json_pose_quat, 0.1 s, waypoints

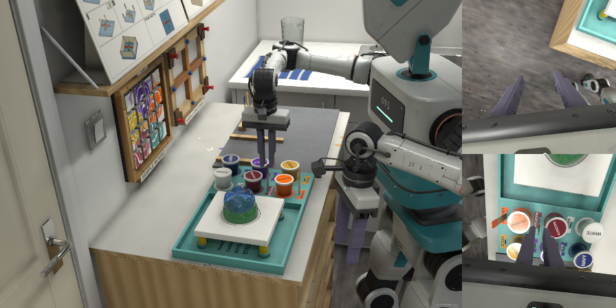R 443 -132 127, 0 0 -100, 89 -46 0, 16. L 383 359 176, 10 0 -100, 0 -100 0, 64. Base. Camera 758 1278 953, -13 -87 -48, -98 18 -6
{"right": {"position": [0.443, -0.132, 0.127], "rotation": [0.001, -0.855, -0.518, 0.001], "gripper": 0.016}, "left": {"position": [0.383, 0.359, 0.176], "rotation": [0.000, 0.999, -0.002, 0.048], "gripper": 0.064}, "base": [0.000, 0.000, 0.000]}

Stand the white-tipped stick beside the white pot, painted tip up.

{"right": {"position": [0.430, -0.201, 0.167], "rotation": [0.001, -0.853, -0.522, 0.001], "gripper": 0.024}, "left": {"rotation": [0.002, 0.999, -0.003, 0.047]}}
